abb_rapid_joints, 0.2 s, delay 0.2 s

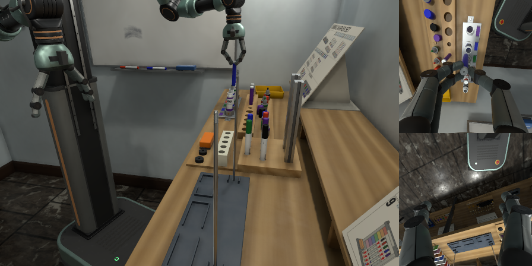R joints -31 2 134 1 -103 -89, 243 -241 998, 0 0 -100, 0 100 0, 126, tips 0 -75 146, 12 74 147, -12 74 147. L joints -3 41 104 40 -96 28, 413 423 1021, 4 2 -100, -94 -33 -4, 5, tips 0 12 145, 12 -12 146, -12 -9 146. Torso joints 930. Base. Camera 895 -613 1201, -49 77 -41, 85 53 -2
T_ROB_R: MoveAbsJ [-31.5,1.6,134.4,1.4,-103.0,-88.8], vmax, fine, tool0;
T_ROB_R: g_MoveTo 126.1;
T_ROB_R: Set_thumb [0.0,-74.9,145.6];
T_ROB_R: Set_index [11.5,73.6,146.7];
T_ROB_R: Set_middle [-11.5,73.6,146.7];
T_ROB_L: MoveAbsJ [-2.8,41.0,103.6,40.2,-95.5,28.0], vmax, fine, tool0;
T_ROB_L: g_MoveTo 5.3;
T_ROB_L: Set_thumb [0.0,12.0,145.1];
T_ROB_L: Set_index [11.5,-11.7,146.1];
T_ROB_L: Set_middle [-11.5,-9.1,146.5];
Set_torso [930.1];
Set_base [0.0,0.0,0.0];

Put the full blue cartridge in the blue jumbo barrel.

T_ROB_R: MoveAbsJ [-31.5,1.6,134.5,1.3,-103.0,-88.9], vmax, fine, tool0;
T_ROB_L: MoveAbsJ [-2.9,38.4,105.2,38.0,-97.2,28.6], vmax, fine, tool0;
T_ROB_L: g_MoveTo 0.0;
T_ROB_L: Set_thumb [0.0,4.1,141.9];
T_ROB_L: Set_index [11.5,-6.3,144.3];
T_ROB_L: Set_middle [-11.5,-3.6,144.4];
